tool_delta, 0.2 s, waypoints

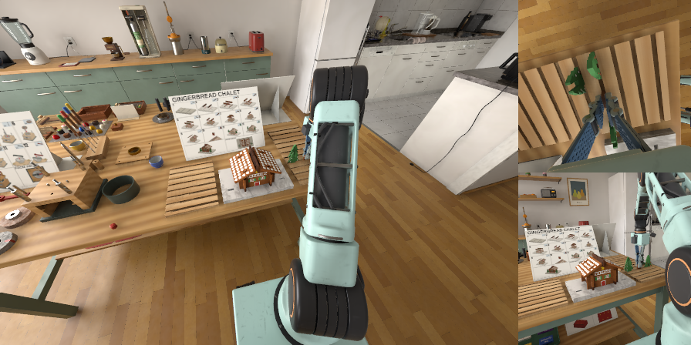R 234 544 650, -1 100 2, 30 2 -95, 7. Base. Camera 1387, 0 72 70, 100 0 0

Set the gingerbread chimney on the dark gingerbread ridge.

R500500494500500500493 B500500500
